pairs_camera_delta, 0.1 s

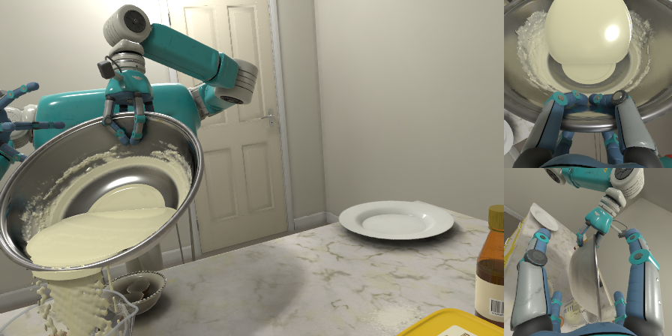R -405 -79 724, 100 -1 -10, -10 13 -99, 126, tips 0 -73 123, 72 0 123, 0 72 123, -72 0 123. L -218 -48 703, 7 99 -8, -79 1 -62, 8, tips 0 11 119, 10 0 119, 0 -10 119, -10 0 119. Camera 393, -10 -97 -22

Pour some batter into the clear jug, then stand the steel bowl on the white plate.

R: position x=-1 y=-1 z=+1 rotation rx=-0.1 ry=+0.0 rz=+0.0 | L: position x=-1 y=-6 z=-2 rotation rx=-2.5 ry=+0.2 rz=+0.2 grip=-8 thumb thumb_x=+0 thumb_y=-17 thumb_z=-13 index index_x=-27 index_y=+0 index_z=-24 middle middle_x=+0 middle_y=+28 middle_z=-24 ring ring_x=+28 ring_y=+0 ring_z=-24
